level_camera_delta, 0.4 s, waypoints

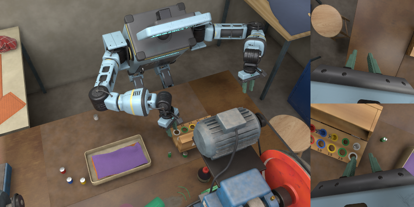R 72 1149 738, 22 97 -14, -57 1 -82, 38. L 495 1127 990, 10 96 -24, -93 0 -37, 32. Base. Camera 1239, -1 78 62, 100 1 0

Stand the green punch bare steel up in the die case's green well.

R461500469500458500500 L500500500 B500500500
